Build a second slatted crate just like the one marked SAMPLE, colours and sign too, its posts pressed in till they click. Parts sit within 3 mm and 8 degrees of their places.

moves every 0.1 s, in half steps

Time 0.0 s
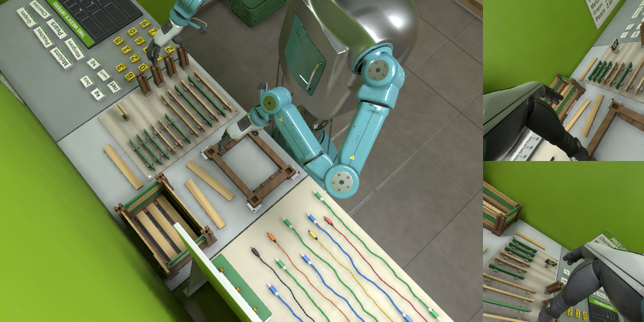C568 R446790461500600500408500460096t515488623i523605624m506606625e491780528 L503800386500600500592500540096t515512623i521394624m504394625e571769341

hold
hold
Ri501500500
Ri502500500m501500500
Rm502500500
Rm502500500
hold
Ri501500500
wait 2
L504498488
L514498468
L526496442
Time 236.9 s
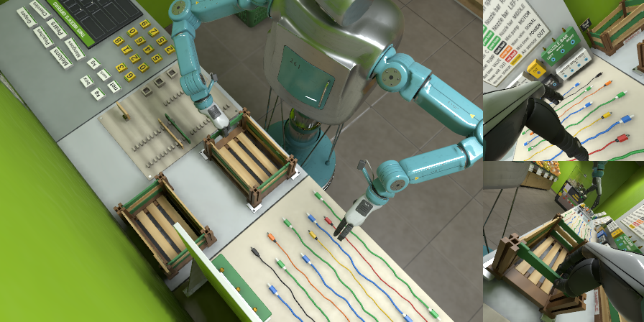C568 R487839414503600498564497423001t516538624i524554625m507554625e457791502 L586815325500600500564500577096t515512623i521394624m504394625e671756366

R499552498
R499564498499500503500
R500568500
R500566500
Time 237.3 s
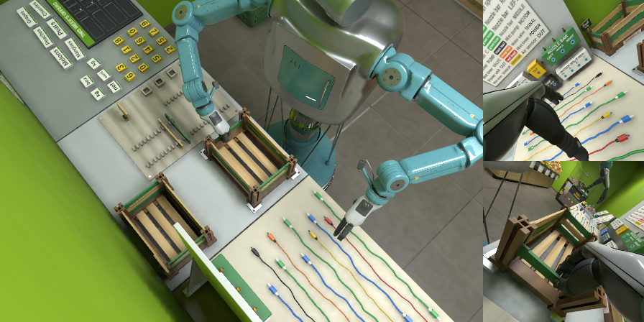C568 R487852414501600497564497423001t516538624i524554625m507554625e460796502 L586815325500600500564500577096t515512623i521394624m504394625e671756366

R499548498498500501500
R499528498t501511497i499494498m499495498
R497512499t500504499i500498499m500498499
Rt500499500i500501500m500501500
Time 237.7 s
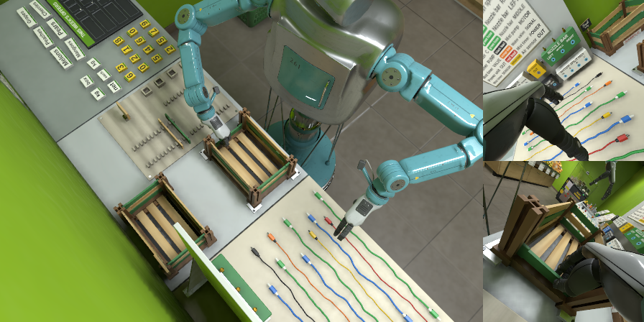C568 R487859414501600496564497423001t516538624i524554625m507555625e461799502 L586815325500600500564500577096t515512623i521394624m504394625e671756366

R500502500t500499500m500501500
Rt500498500i499502500m500502500
Rt500498500i500502500m500503500
R500500500t500496500i500504500m500504500
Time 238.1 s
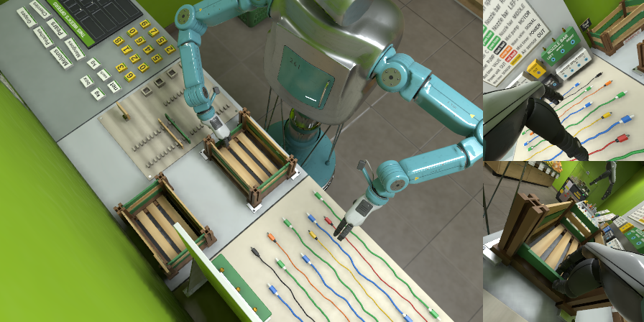C568 R487859414501600496564497423006t516535624i524556625m507557625e461799502 L586815325500600500564500577096t515512623i521394624m504394625e671756366

Rt500498500i500505500m500504500
Rt499499500
Rt499500500
Rt499499500
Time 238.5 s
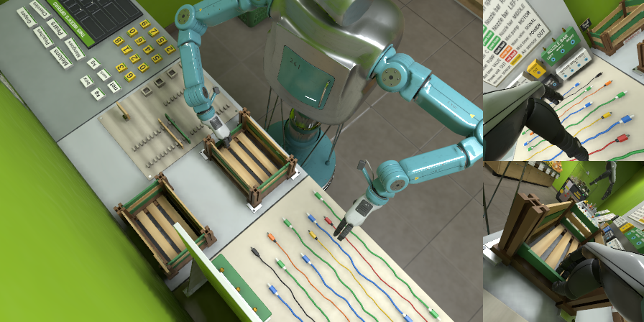C568 R487859414501600496564497423013t515533624i524561625m507561625e461799502 L586815325500600500564500577096t515512623i521394624m504394625e671756366

hold
hold
R500480500
R500458500500502500500m500501500
R496430500500504500500
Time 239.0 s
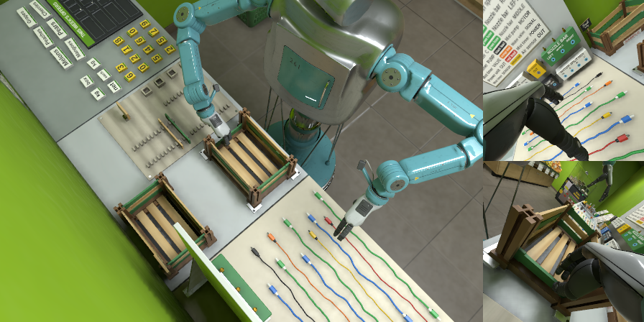C568 R487853414501600496563497423014t515532624i524561625m507561625e461797503 L586815325500600500564500577096t515512623i521394624m504394625e671756366

R490412503500508500500
R478406506502516499500
R468414510502526499500
R461436512502534499500
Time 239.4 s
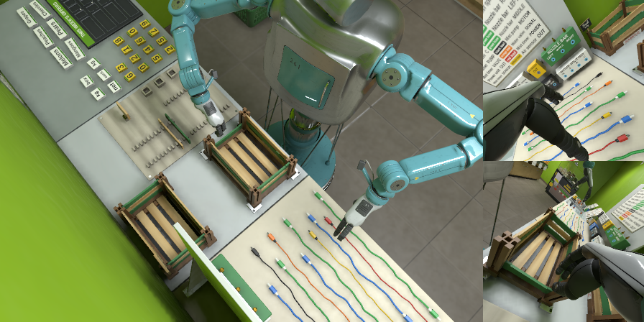C568 R482834416500600497551497414014t515532624i524561625m507562625e457789506 L586815325500600500564500577096t515512623i521394624m504394625e671756366

R457460514502536499500
R454478513500536500500
R456488512500536500500
R456496512501536497500
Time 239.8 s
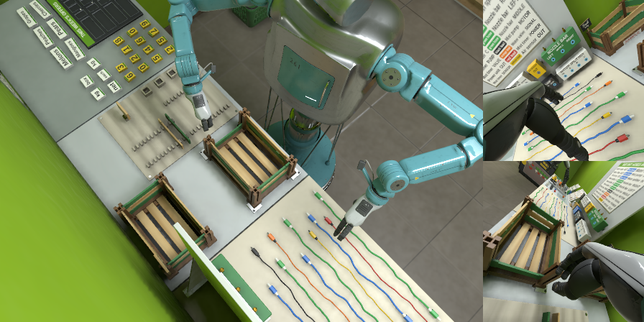C568 R472830418500600497527497404014t515532624i524561625m507562625e456784513 L586815325500600500564500577096t515512623i521394624m504394625e671756366

R456502512499538498500
R454508513500538500500
R456512512503536501500
R455514511503536501500e501490513
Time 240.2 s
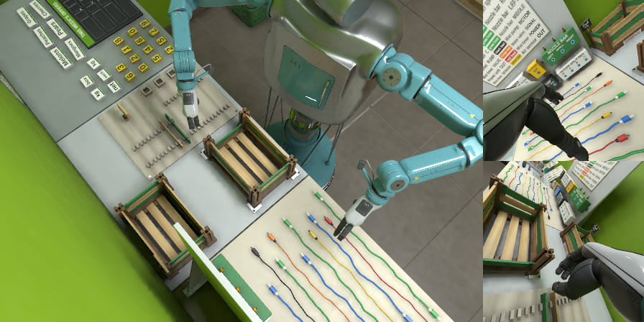C568 R462831421500600498499498400014t515532624i524561625m507562625e457783518 L586815325500600500564500577096t515512623i521394624m504394625e671756366

R456518512500536500500
R454520513500536500500
R454524513500538500500
R456526512500538500500
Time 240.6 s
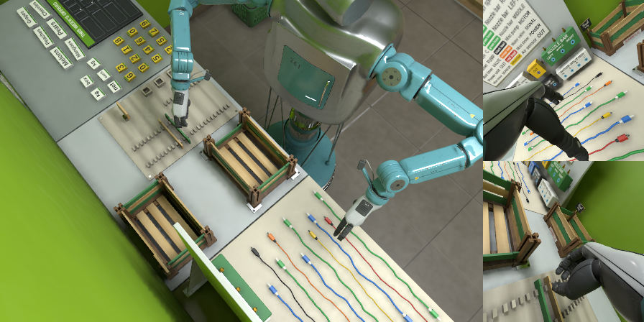C568 R453836424500600498472498404014t515532624i524561625m507562625e457782520 L586815325500600500564500577096t515512623i521394624m504394625e671756366

R456528512500536500500
R456532512503536501500
R456534512503538501500
R456538512500538500500
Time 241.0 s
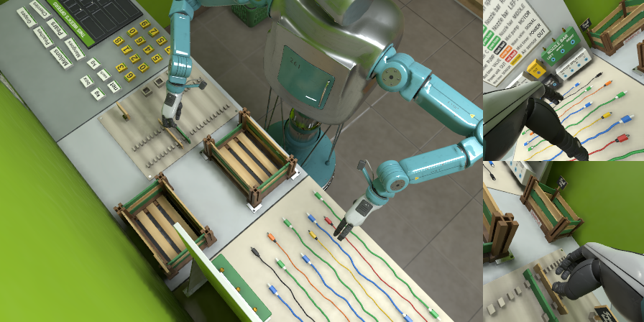C568 R443843426500600499447499415014t515532624i524561625m507562625e459785520 L586815325500600500564500577096t515512623i521394624m504394625e671756366

R456540512500536500500
R456548512501536502500
R458552511501534502500
R470548509500526500500
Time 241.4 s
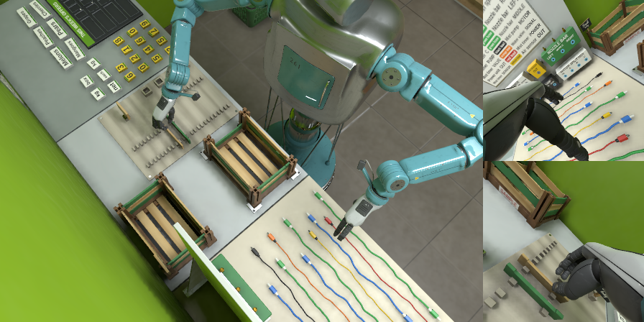C568 R434853429500600499428500431014t515532624i524561625m507562625e460791518 L586815325500600500564500577096t515512623i521394624m504394625e671756366

R482538506500516500500
R490522503500508500500
R496510500
hold
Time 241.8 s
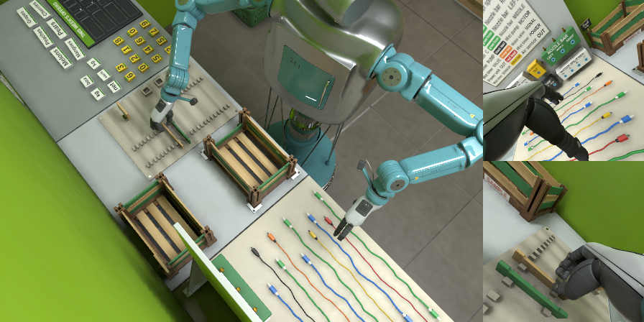C568 R432857429500600499424500435014t515532624i524561625m507562625e462794517 L586815325500600500564500577096t515512623i521394624m504394625e671756366

hold
hold
R500510500501500502500
R500522500503500501500
R502528499
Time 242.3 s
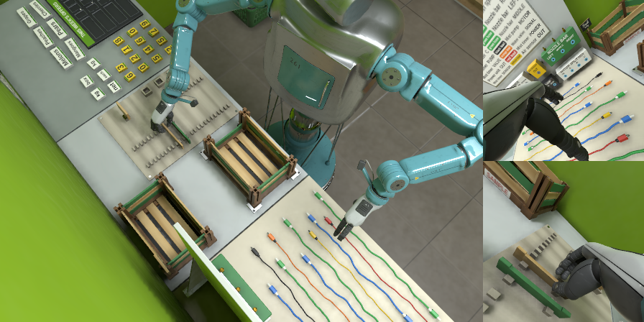C568 R432860429500600501424500435014t515532624i524561625m507562625e462795516 L586815325500600500564500577096t515512623i521394624m504394625e671756366

R502526499
R501516502
hold
hold
Rt500503500i500497500m500498500
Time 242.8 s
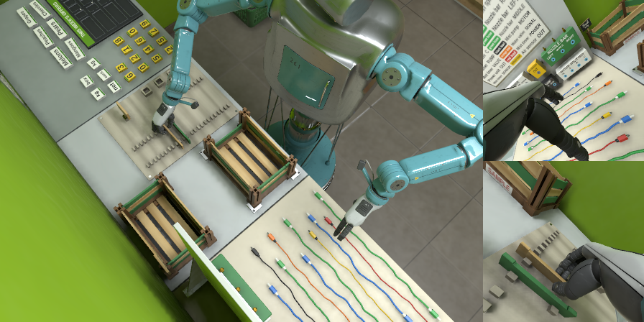C568 R433863429500600501424500435014t515532624i524561625m507562625e463797515 L586815325500600500564500577096t515512623i521394624m504394625e671756366

Rt500505500i500495500m500495500
Ri500495500
Rt500505500i500495500m500495500
Rt500504500i500495500m500495500
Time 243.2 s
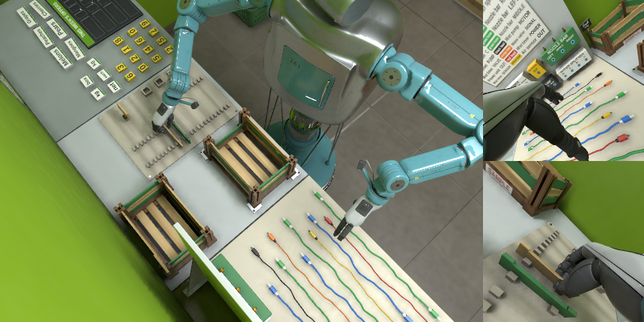C568 R433863429500600501424500435004t515537625i524556626m507556625e463797515 L586815325500600500564500577096t515512623i521394624m504394625e671756366

Rt500499500i500497500m500495500
Rt500504499i499498499m499499499
Rt501511496i499496498m499498498
Rt502517494i498494497m499496497
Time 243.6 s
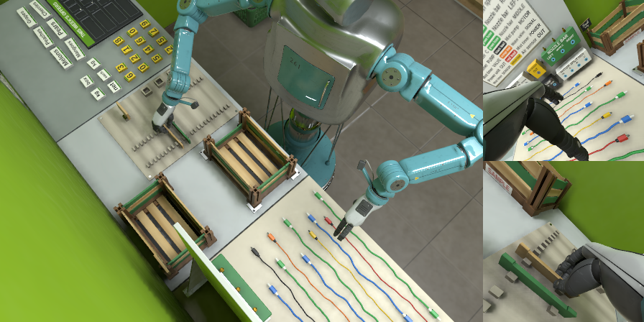C568 R433863429500600501424500435002t515538624i524555626m506555625e463797515 L586815325500600500564500577096t515512623i521394624m504394625e671756366

Rt502517494i498493497m500494497
Ri498492497m500493497
Rt502515495
hold
hold
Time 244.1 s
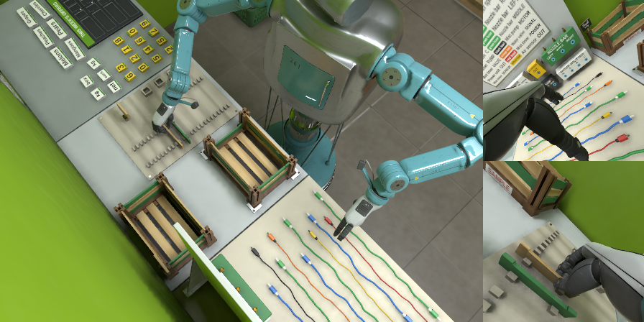C568 R433863429500600501424500435001t515539624i524555625m507555625e463797515 L586815325500600500564500577096t515512623i521394624m504394625e671756366

R499484498
R502466499500498500500
R514454496500488500500
R531454493499476498500
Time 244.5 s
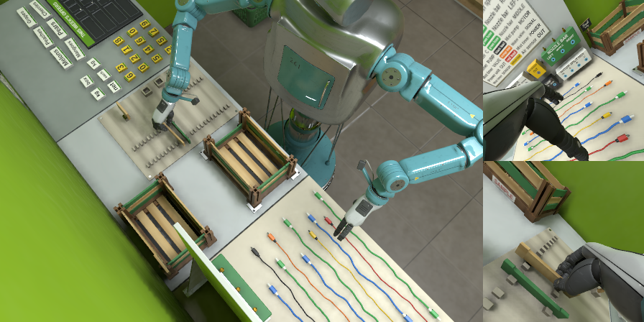C568 R435856428500600500428500431001t515539624i524555625m507555625e462794517 L586815325500600500564500577096t515512623i521394624m504394625e671756366

R540456490499466498500
R544460488501462497500
R544464488501462497500
R546466487501462497500
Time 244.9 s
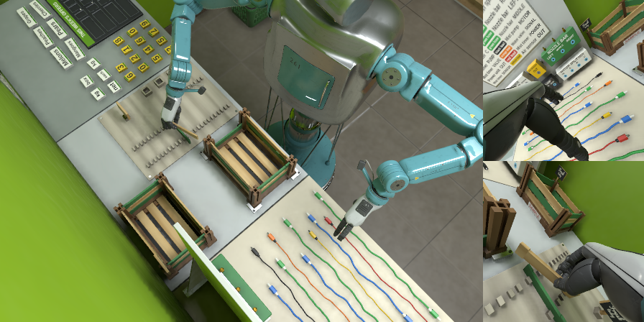C568 R444847426501600500449501414001t515539624i524555625m507555625e460789519 L586815325500600500564500577096t515512623i521394624m504394625e671756366

R546466487501462497500
R546468487500462496500
R544470488498462497500
R544472488499462498500e490482494
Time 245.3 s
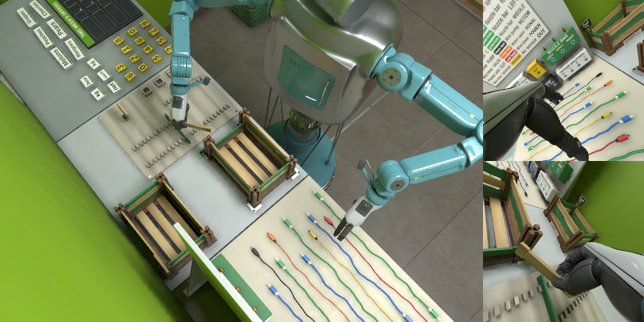C568 R454841423502600501475501403001t515539624i524555625m507555625e458785519 L586815325500600500564500577096t515512623i521394624m504394625e671756366

R546472487501462497500
R546472487501464497500
R546474487500464496500
R546474487500462496500
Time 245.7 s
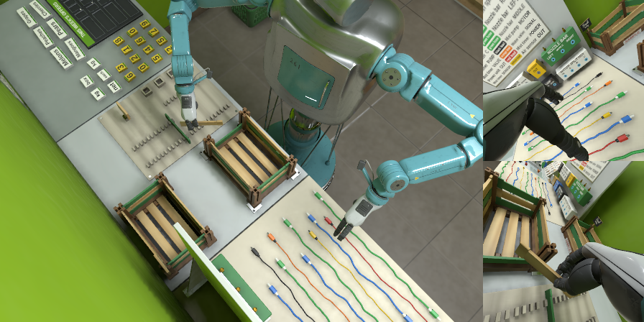C568 R464835421504600501503501400001t515539624i524555625m507555625e456783516 L586815325500600500564500577096t515512623i521394624m504394625e671756366

R544474488501462497500
R546476487499462498500
R546478487499462498500
R546480487501462497500
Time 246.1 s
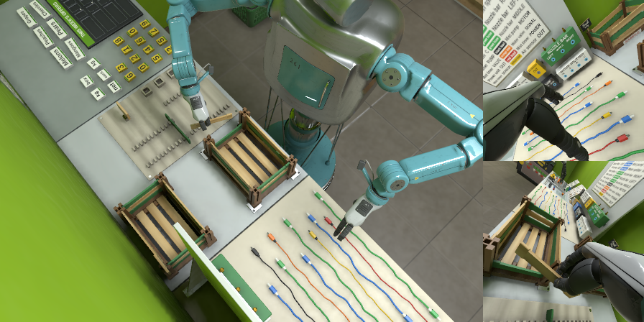C568 R473830418504600502531501405001t515539624i524555625m507555625e455784511 L586815325500600500564500577096t515512623i521394624m504394625e671756366

R546482487501462497500
R544484488501462497500
R544488488501462497500
R544494488501464497500
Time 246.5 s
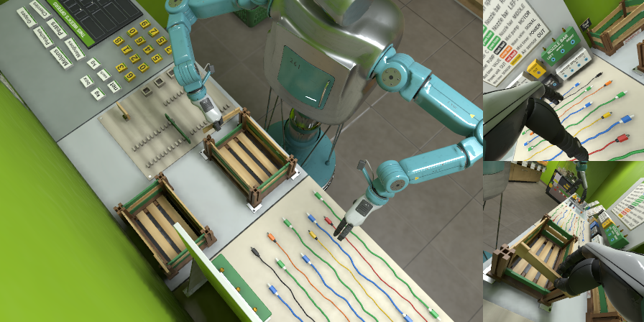C568 R483827415505600504556501417001t515539624i524555625m507555625e455785503 L586815325500600500564500577096t515512623i521394624m504394625e671756366

R534504491501474497500
R522512494499484498500
R511512498499492498500
R503506501500496500500
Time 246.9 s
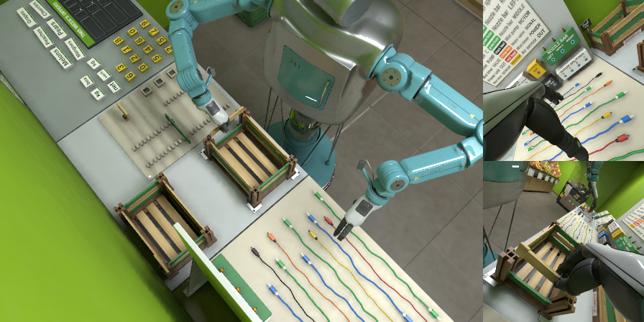C568 R487829415506600504565500424001t515539624i524555625m507555625e455788499 L586815325500600500564500577096t515512623i521394624m504394625e671756366

hold
R499500498
hold
Rt501514495m499492496
hold
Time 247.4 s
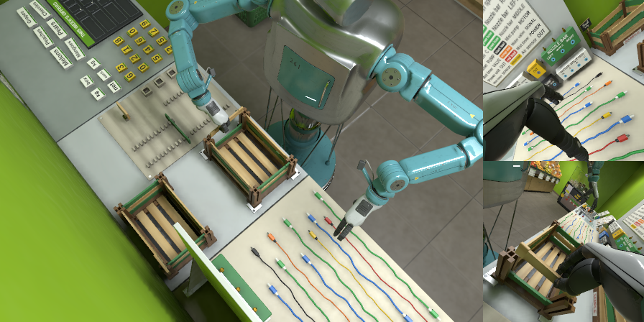C568 R487829414505600504565500424001t515539624i524555625m507555625e455788499 L586815325500600500564500577096t515512623i521394624m504394625e671756366

hold
R500504500496502498500
R499510503494504494500
R499514503
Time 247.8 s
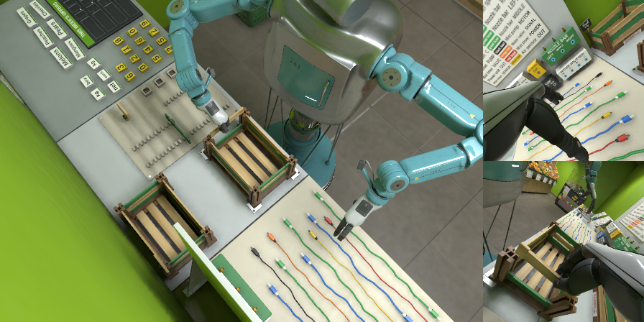C568 R487830415508600502564496423001t515539624i524555625m507555625e456788500 L586815325500600500564500577096t515512623i521394624m504394625e671756366

R498516501
R498514497498500501500
R498512497
R499510498498500504500
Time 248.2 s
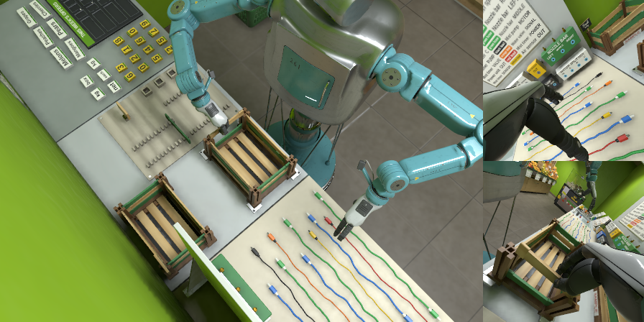C568 R487833414507600501564496423001t515539624i524555625m507555625e456789501 L586815325500600500564500577096t515512623i521394624m504394625e671756366

R501510502495500508500
R501508502494500506500
R501506502
R500502500
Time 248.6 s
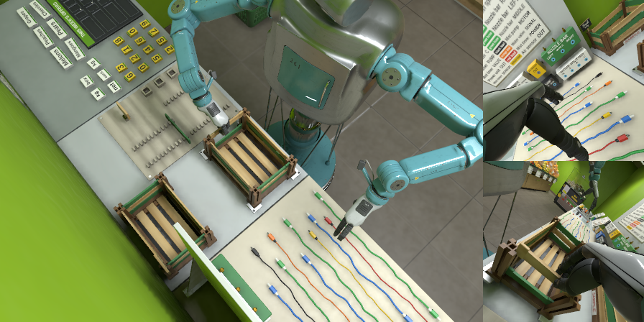C568 R487834414504600498564496423001t515539624i524555625m507555625e457790502 L586815325500600500564500577096t515512623i521394624m504394625e671756366

hold
hold
R500508500498500504500
R500514500496500505500
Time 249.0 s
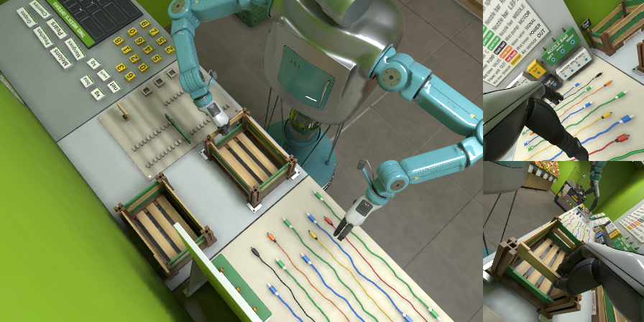C568 R487835414503600497564496423001t515539624i524555625m507555625e457790503 L586815325500600500564500577096t515512623i521394624m504394625e671756366

R501512502
R501506502
R501506502502502496500
R500508500504502495500
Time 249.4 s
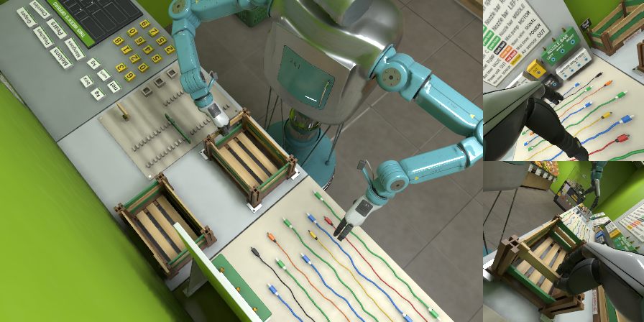C568 R487837415504600497563496423001t515539624i524555625m507555625e457791503 L586815325500600500564500577096t515512623i521394624m504394625e671756366

R498508497
R495508496
R496518498498500501500
R499530498
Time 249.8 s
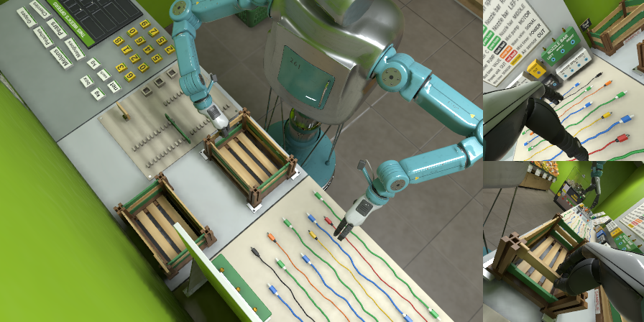C568 R487840414504600497563496423001t515539624i524555625m507555625e457792503 L586815325500600500564500577096t515512623i521394624m504394625e671756366

R499546498498500504500
R499554498
R500544500
R500528500t500511496i499495498m499494497
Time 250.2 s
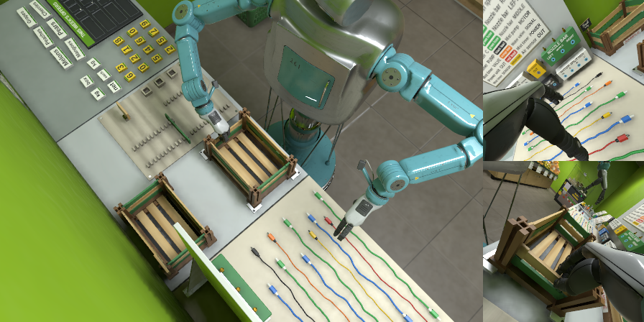C568 R487850414503600497563496423001t515539624i524555625m507555625e460795503 L586815325500600500564500577096t515512623i521394624m504394625e671756366

Rt500504499i500498499m500498499
R497504499t500499500i500501500m500501500
Rt500499500i500502500m500502500
Rt500498500i500502500m500502500
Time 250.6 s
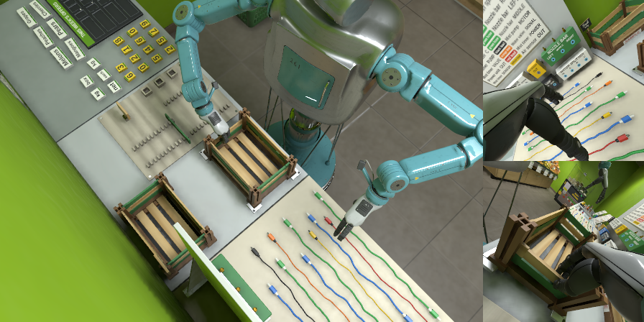C568 R486851414502600497563496423005t515537625i524557625m507557625e460796503 L586815325500600500564500577096t515512623i521394624m504394625e671756366

Rt500498500i500502500m500502500
Rt500496500i500505500m500504500
Ri500504500
hold
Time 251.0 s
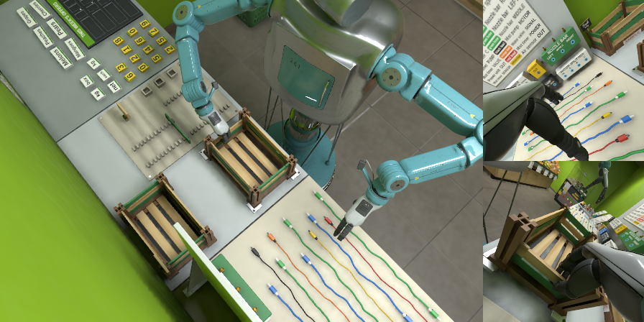C568 R486851414502600497563496423013t515533625i524561625m507561625e460796503 L586815325500600500564500577096t515512623i521394624m504394625e671756366

hold
Rt500499500
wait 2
R500480500
R500456500m499501500
R490432503500508500500
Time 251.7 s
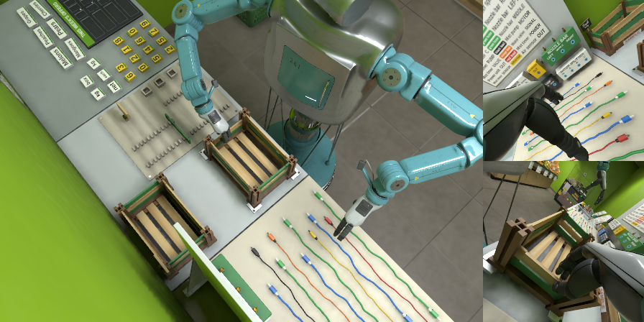C568 R486846414502600496563496423014t515532624i524561625m507561625e459794503 L586815325500600500564500577096t515512623i521394624m504394625e671756366

R480422510500518500500e480458521
R470434513500528500500
R464458517502534499500
R461480516502538499500
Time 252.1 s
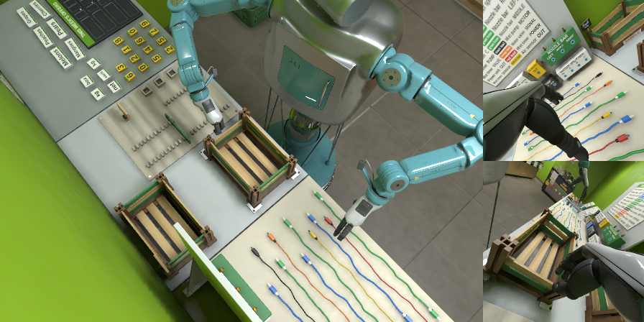C568 R481833417501600496548496412014t515532624i524561625m506562625e456787509 L586815325500600500564500577096t515512623i521394624m504394625e671756366

R459492517502538499500
R459500517502538499500
R460504519500538500500
R460508519500540500500
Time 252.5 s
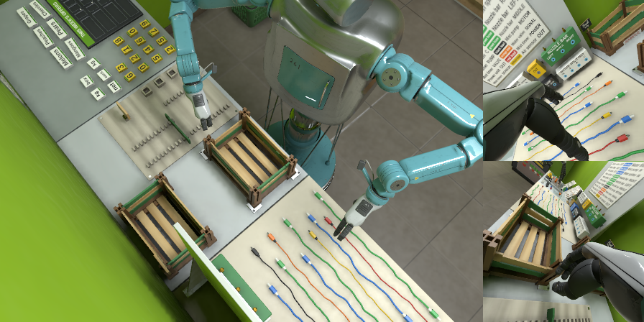C568 R472832420501600497521497402014t515532625i524561625m506562625e456783516 L586815325500600500564500577096t515512623i521394624m504394625e671756366

R459512517500538500500
R459516517502538499500
R459516517503538501500
R459518517501538502500
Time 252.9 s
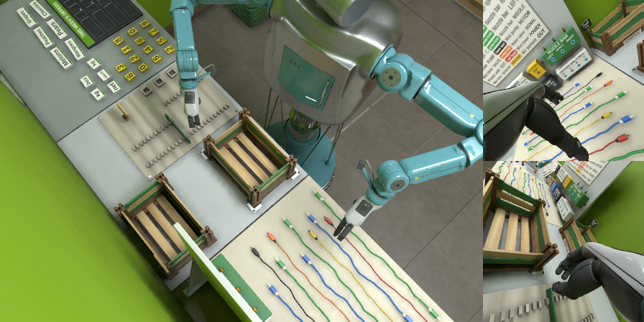C568 R463835424501600498493498400014t515532625i524561625m506562625e457782521 L586815325500600500564500577096t515512623i521394624m504394625e671756366

R459520517500538500500
R459524517502538499500
R459526517503540501500
R461528516501540502500
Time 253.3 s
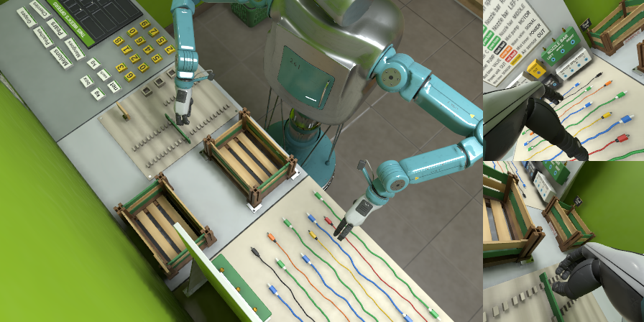C568 R454840428500600498465499406014t515532625i524561625m506562625e459783524 L586815325500600500564500577096t515512623i521394624m504394625e671756366

R461530516500538500500
R459532517502538499500
R459536517503538501500
R459542517501538502500
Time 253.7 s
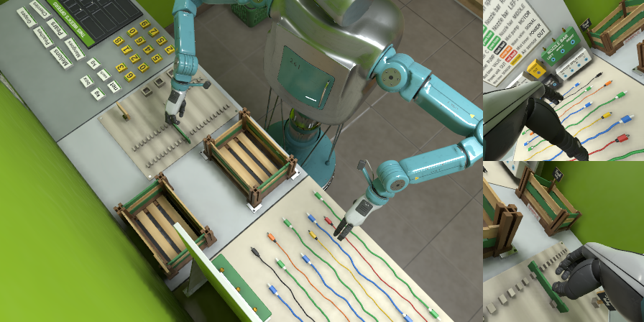C568 R446847432500600499440500420014t515532625i524561625m506562625e460786524 L586815325500600500564500577096t515512623i521394624m504394625e671756366

R462546518501536502500
R472544515501528502500
R482538509500518500500
R492524502
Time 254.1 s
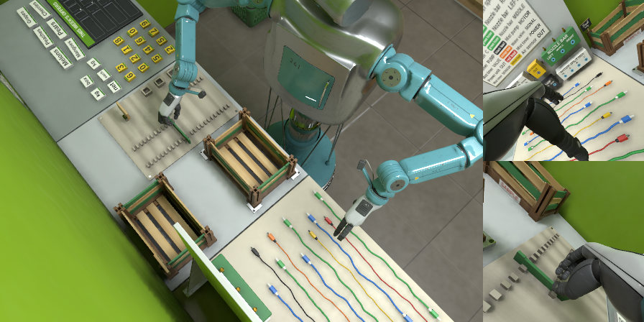C568 R439856435500600500425500434014t515532625i524561625m506562625e462791523 L586815325500600500564500577096t515512623i521394624m504394625e671756366

R497508499500502500500
hold
hold
hold
R500512500501500502500
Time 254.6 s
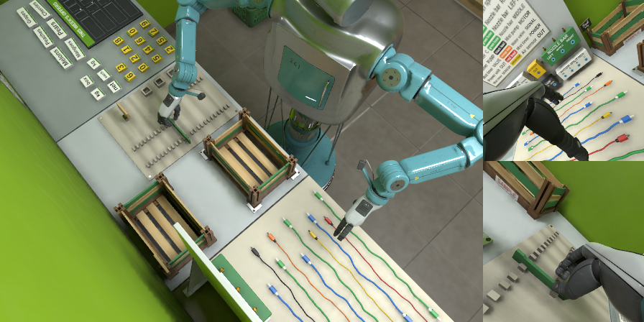C568 R439857435500600500424500435014t515532625i524561625m506562625e463792522 L586815325500600500564500577096t515512623i521394624m504394625e671756366

R500522500
R501528502
R501526502
R502516499
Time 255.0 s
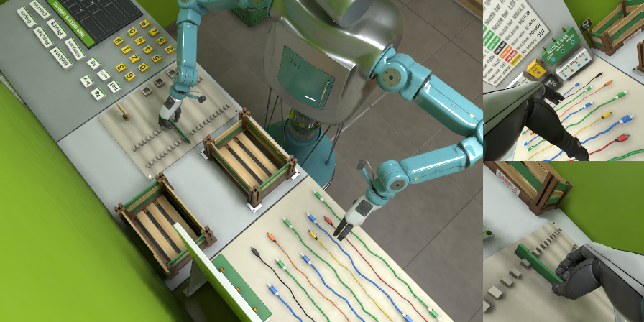C568 R439862435500600500424500435014t515532625i524561625m506562625e464795521 L586815325500600500564500577096t515512623i521394624m504394625e671756366

R500506500
hold
Rt500503500i500497500m500498500
Rt500506500i500495500m500495500
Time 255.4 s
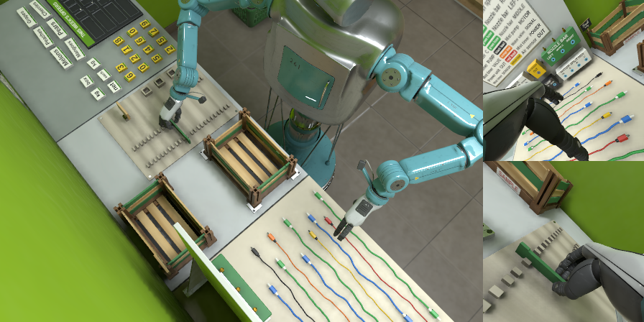C568 R439863435500600500424500435013t515533625i524561625m506562625e464795521 L586815325500600500564500577096t515512623i521394624m504394625e671756366

Ri500495500
Rt500505500i500494500m500495500
Rt500505500i500494500m500495500
Rt500500499i500499500m500495500
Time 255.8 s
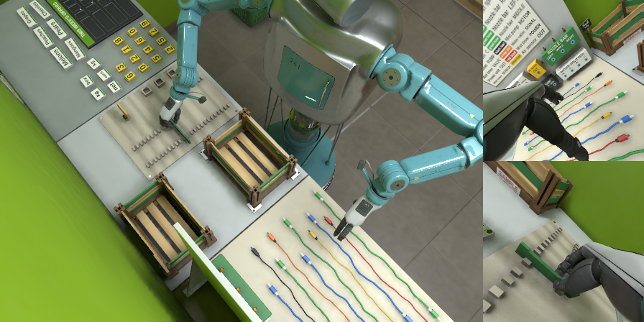C568 R439863435500600500424500435003t515537625i525555626m506556625e464795521 L586815325500600500564500577096t515512623i521394624m504394625e671756366

Rt500504499i499497499m500499500
Rt501511496i498495498m500498498
Rt502517494i498492497m500496497
Rt502518493i498491496m500494496
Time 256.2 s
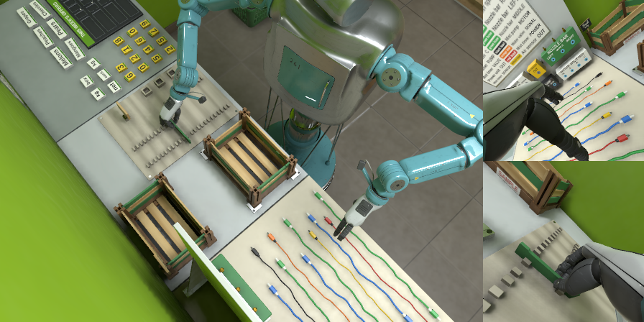C568 R439863435500600500424500435001t515539624i524555626m506555625e464795521 L586815325500600500564500577096t515512623i521394624m504394625e671756366

hold
Rt502516494
Rm499493497
hold
hold
